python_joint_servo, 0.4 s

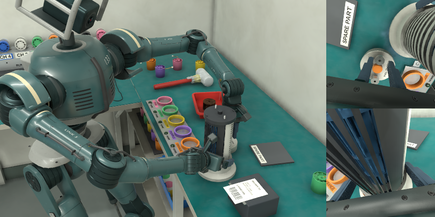R joints 72 -1 -108 68 -35 15 -73, 435 241 62, 0 88 -47, 100 0 0, 108. L joints 80 69 -95 104 -97 77 -4, 426 358 78, 0 1 -100, -65 -76 0, 34. Torso joints 405. Base. Camera 867 -685 871, -50 70 -52, 82 57 -2
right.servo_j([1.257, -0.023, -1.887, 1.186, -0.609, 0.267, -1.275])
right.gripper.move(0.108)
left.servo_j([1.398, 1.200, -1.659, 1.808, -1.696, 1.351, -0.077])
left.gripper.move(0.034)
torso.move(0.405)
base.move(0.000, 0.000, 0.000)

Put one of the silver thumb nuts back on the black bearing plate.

right.servo_j([1.258, -0.022, -1.889, 1.186, -0.608, 0.260, -1.270])
right.gripper.move(0.100)
left.servo_j([1.399, 1.203, -1.659, 1.813, -1.696, 1.353, -0.075])
